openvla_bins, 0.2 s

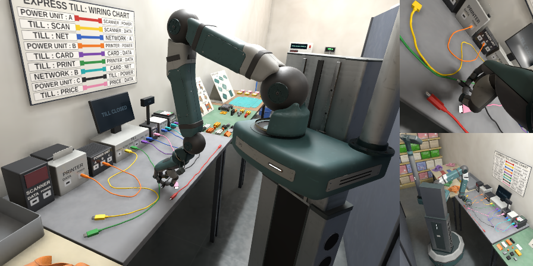R -131 201 940, -1 89 46, -91 -20 36, 0, tips 18 38 105, 19 57 108, 6 45 64. Base. Camera 1343, 5 -93 -36

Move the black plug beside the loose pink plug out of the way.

128 124 126 128 128 128 0 128 128 128 128 128 128 128 128 128 128 128 128
